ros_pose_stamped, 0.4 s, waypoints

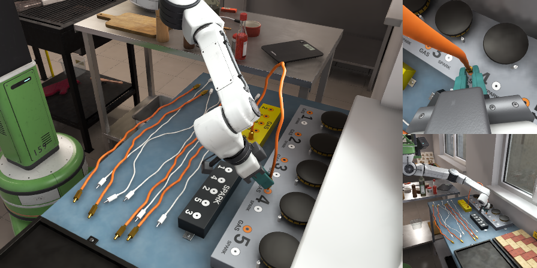R 990 -82 80, 46 39 -80, 64 -77 0, 13. Base. Camera 1153 -726 721, -37 70 -61, 88 48 1
pose: {position: {x: 0.9904, y: -0.0817, z: 0.0800}, orientation: {x: -0.890, y: -0.325, z: -0.300, w: 0.108}}
gripper: {position: 0.0134}
base: {forward: 0.0000, left: 0.0000, turn_left: 0.000}

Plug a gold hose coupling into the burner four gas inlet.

pose: {position: {x: 0.9909, y: -0.0825, z: 0.0689}, orientation: {x: -0.890, y: -0.325, z: -0.301, w: 0.108}}
gripper: {position: 0.0004}
base: {forward: 0.0000, left: 0.0001, turn_left: 0.000}
